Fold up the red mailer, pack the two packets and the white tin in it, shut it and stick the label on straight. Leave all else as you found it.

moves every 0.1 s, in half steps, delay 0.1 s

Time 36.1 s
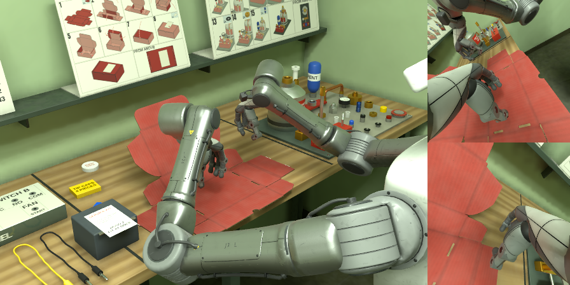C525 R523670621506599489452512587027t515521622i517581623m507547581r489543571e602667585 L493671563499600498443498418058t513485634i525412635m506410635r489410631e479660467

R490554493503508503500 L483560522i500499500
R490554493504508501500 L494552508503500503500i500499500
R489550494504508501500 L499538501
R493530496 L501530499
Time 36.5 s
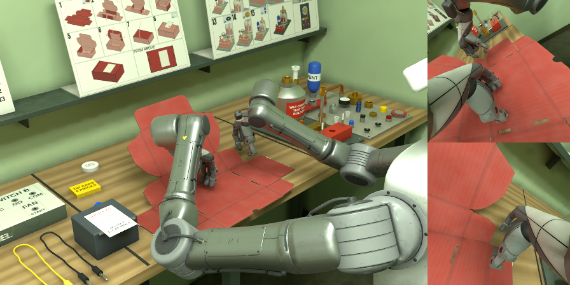C525 R520682620504600491457510590027t515521622i517581623m507547581r489543571e603674581 L488683569499600497442497419060t512487634i525411635m506411635r489411631e482662471

R499510496500498503500 L500530497
R496496487494480506500 L500530497
R492488477487462507500 L500530497m500498501
R500476475483456506500
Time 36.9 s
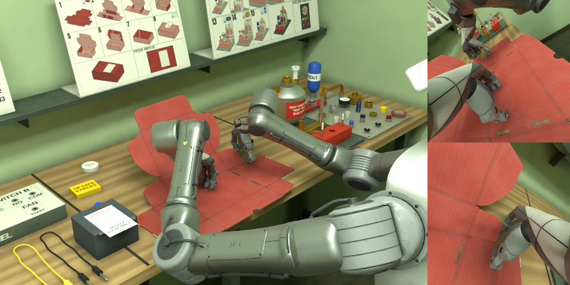C525 R519686618503600491453509588027t515521622i517581623m507547581r489543571e604676580 L488685570499600500441500419059t512487634i525412635m506413635r489411631e483664470

R512464475483460503500 Li500498501
R507456468484478501500 Lm500497501
R496454456489496497500 Lt500499500
R481462446500508494500 Li500497501m501496501
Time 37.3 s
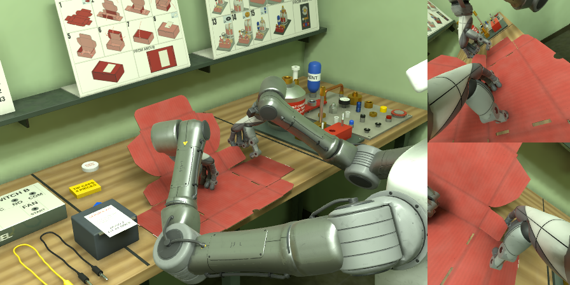C525 R520679612504598480432517571028t515521622i516582624m507547581r489543571e605675582 L488685570499600500441500419059t512488634i525413635m506413635r489411631e483664470

R472472440513514493500
R468488447518508493500 Lm501495502
R466502454518492496500 Li499497502
R473516467517472503500 Lt500499501m500495502
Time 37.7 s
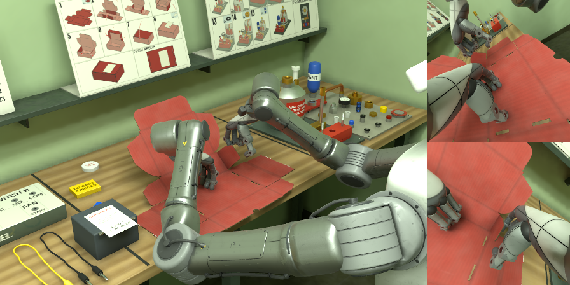C525 R515673601506599486437515577028t515521622i516582624m507547581r489543571e597673579 L488685570500600500442500419059t512487634i525412635m507412635r489411631e483664471

R479522479511456509500
R483526489507450510500e537516512 Li499496500
R483528497506448511500
R480530503503448509500
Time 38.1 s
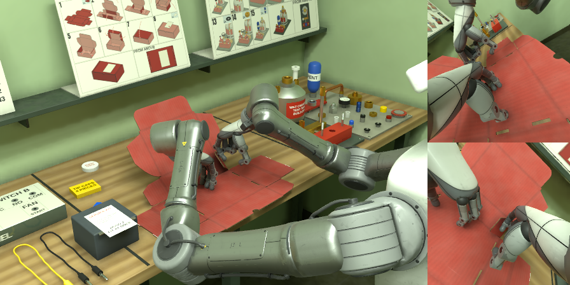C525 R510677596504600498418505557027t515521622i517581623m507547581r489543571e601675579 L488685570500600501441500419058t512486634i525412636m506412636r489411631e483664470

R479528507500452506500
R486518506499470504500 Lt500500499m500495501
R499504504499492501500
R516482502499520501500
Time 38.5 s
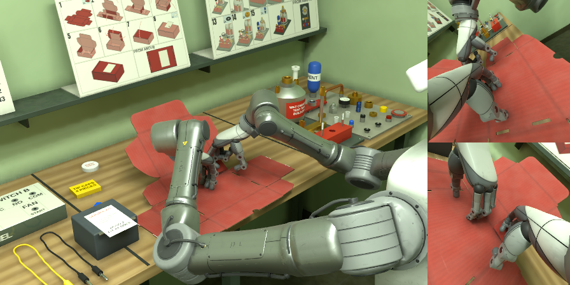C525 R506683596500600501404500528027t515521622i517581623m507547581r489543571e605676581 L488685570499600500441500419059t512487634i525412635m506412635r489411631e483664470

R527462504501542501500 Li500495500
R535454521503546506500
R536450543506538509500 Lt500500501i500495501
R532444561510524516500 Lt500501501
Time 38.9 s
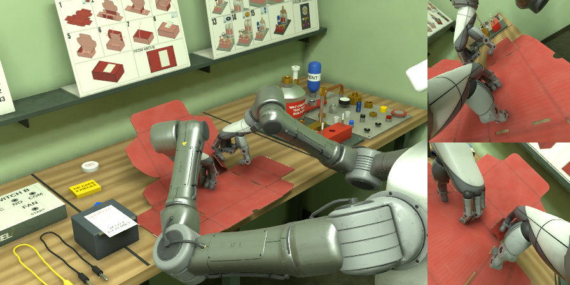C525 R511676598498600501413497549027t515521622i517581623m507547581r489543571e606676581 L488685570500600501441500419059t513486633i525411635m506411635r489411631e483664470

R521442564515510521500
R510464544511502514500
R501488516
hold
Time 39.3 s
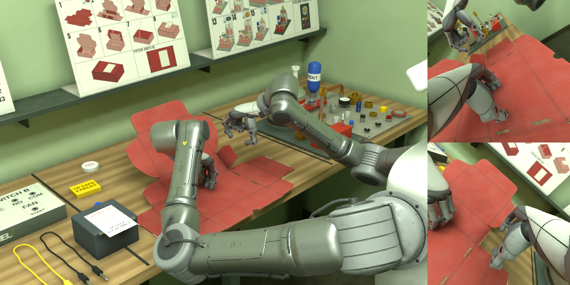C525 R515665610486599510420483558027t515521622i517581623m507547581r489543571e611675585 L488685570500600500441500419059t512487634i525412635m506411635r489411631e483664470

Lt500501500
hold
hold
R500502503
Lt500502500
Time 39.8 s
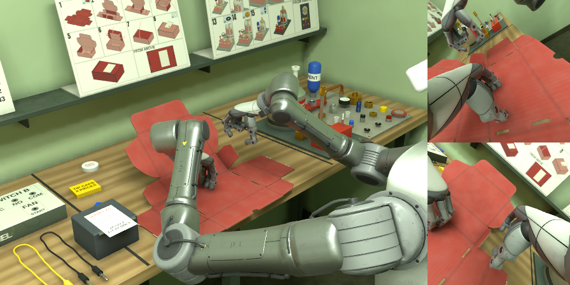C525 R515665610486599510420483557027t515521622i517581623m507547581r489543571e611675585 L488685570500600500441500419059t512487634i525412636m506411635r489411631e483664470

R500502503 Li499494500
Lm501496502
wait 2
R513500456503498506500
R528500411506496509500 Li500493501
R532500396506494509500
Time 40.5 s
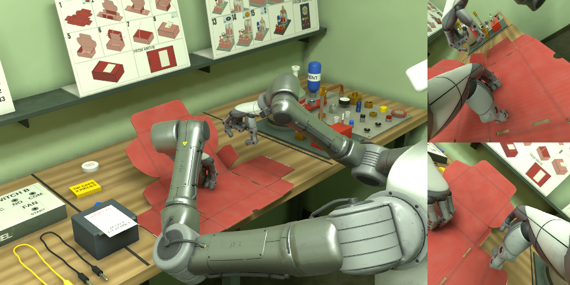C525 R516665607485598511420481557027t515521622i517581623m507547581r489543571e612677584 L488685570499600500441500419059t512487634i525412635m507411635r489411631e483664470

R532502396506494509500
R532502396506494509500 Li499493500
R532502396504494510500
R531508397503494509500e507534470
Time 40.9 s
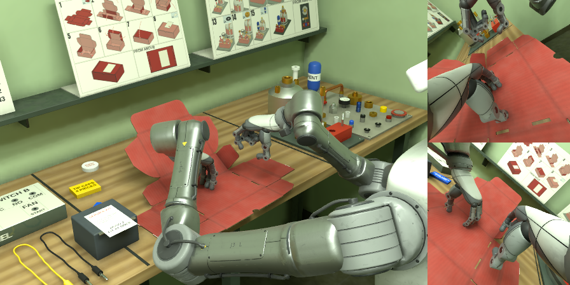C525 R523665584477596516420472552027t515521622i517581623m507547581r489543571e615686577 L488685570500600501441500419060t512487634i525412636m507411635r489411631e483664470

R529520407504494507500 Li499492500
R520548424 Lm500497502
R512574441
R507588456
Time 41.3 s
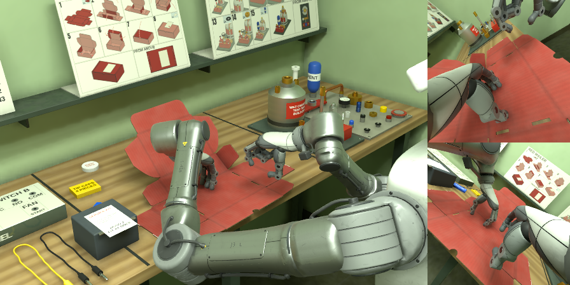C525 R529670564470594518420465548027t515521622i517581623m507547581r489543571e618695570 L488685570499600501441500419060t512487634i525412635m507411635r489411631e483664470

R504588468
R497574486
R490556504
R484526518e513498507
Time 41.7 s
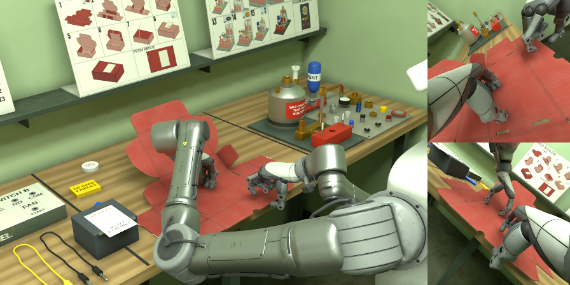C525 R529687557471594518420465548027t515521622i517581623m507547581r489543571e627704562 L488685570499600501441500419060t512487634i524411635m506411635r489411631e483664470

R479496524
R479472524500502500500
R480450522500506500500i500501500
R476436530500512500500
